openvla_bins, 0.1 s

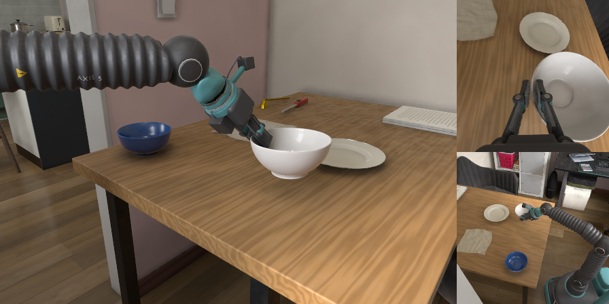R 65 -27 684, 58 49 65, 72 6 -69, 11. Camera 322, 0 -93 -37

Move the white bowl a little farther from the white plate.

128 134 120 128 133 130 1
